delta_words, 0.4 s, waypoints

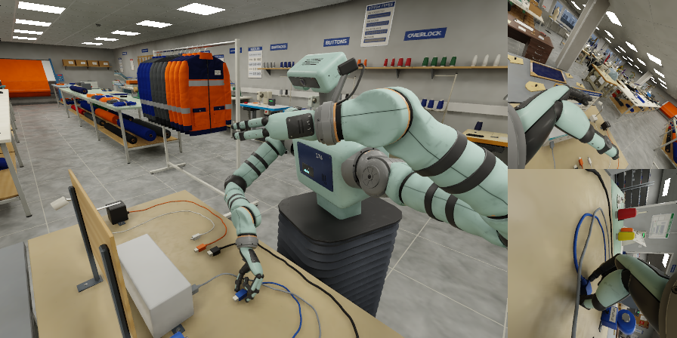R -22 552 496, -44 80 -40, 67 0 -74, 18, tips 13 18 105, 13 61 106, 6 36 62. L 14 84 452, -45 16 88, 87 -15 47, 81, tips 13 10 103, 18 -89 104, 3 -89 105. Base. Camera 565, 1 36 93, 100 -1 0

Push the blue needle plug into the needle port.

R up 1 tipaway 0 close 7t500505500i500494500m500500500 L right 0 tipaway 0 B500500500
